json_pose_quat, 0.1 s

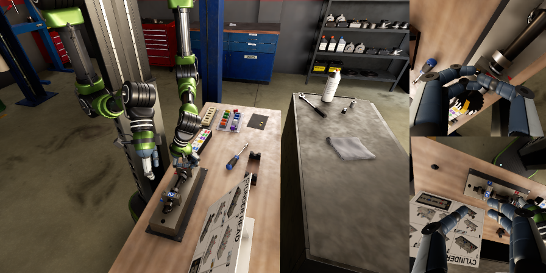R 448 -222 1109, 0 0 -100, -82 57 0, 35, tips 0 -27 146, 12 25 147, -12 25 147. L 374 -25 919, 13 20 -97, -49 -84 -24, 0, tips 0 7 128, 12 -11 132, -12 1 126. Base. Camera 907 -401 1599, -59 52 -62, 68 73 -2
{"right": {"position": [0.448, -0.222, 1.109], "rotation": [0.001, -0.462, 0.887, 0.002], "gripper": 0.035, "thumb": [0.000, -0.027, 0.146], "index": [0.012, 0.025, 0.147], "middle": [-0.012, 0.025, 0.147]}, "left": {"position": [0.374, -0.025, 0.919], "rotation": [0.114, -0.958, 0.259, -0.036], "gripper": 0.000, "thumb": [0.000, 0.007, 0.128], "index": [0.012, -0.011, 0.132], "middle": [-0.012, 0.001, 0.126]}, "base": [0.000, 0.000, 0.000]}

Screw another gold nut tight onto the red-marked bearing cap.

{"right": {"position": [0.448, -0.221, 1.109]}, "left": {"position": [0.378, -0.022, 0.919], "rotation": [0.111, -0.832, 0.539, -0.071], "thumb": [0.000, -0.011, 0.113], "index": [0.012, 0.007, 0.120], "middle": [-0.012, 0.006, 0.122]}}
